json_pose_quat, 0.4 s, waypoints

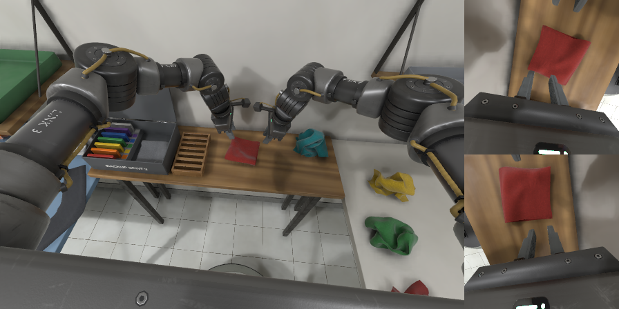R 637 -73 86, 13 24 -96, 99 0 14, 25. L 648 61 89, 13 -25 -96, -99 -1 -13, 31. Base. Head 6 54. Camera 123 7 678, 58 6 -81, 10 -99 0
{"right": {"position": [0.637, -0.073, 0.086], "rotation": [0.037, -0.695, -0.706, -0.133], "gripper": 0.025}, "left": {"position": [0.648, 0.061, 0.089], "rotation": [0.040, 0.697, -0.703, 0.135], "gripper": 0.031}, "base": [0.000, 0.000, 0.000], "head": [0.100, 0.951]}

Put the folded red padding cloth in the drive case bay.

{"right": {"position": [0.631, -0.086, 0.091], "rotation": [0.027, -0.711, -0.690, -0.131]}, "left": {"position": [0.646, 0.054, 0.088], "rotation": [0.042, 0.766, -0.628, 0.135], "gripper": 0.034}}
